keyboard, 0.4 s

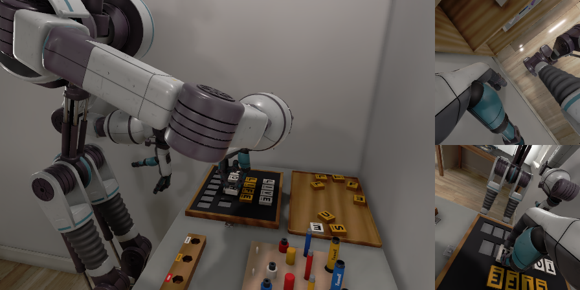R 53 484 902, -4 99 -12, -93 1 36, 6, tips 21 40 153, 25 76 155, 9 55 80. L -292 607 1174, -73 62 27, -62 -78 12, 119, tips 21 14 152, 30 -130 154, 6 -130 154. Base. Camera 1374, 0 36 93, 100 -1 0

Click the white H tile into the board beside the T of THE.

R> a14 f10 s2 q3 x5
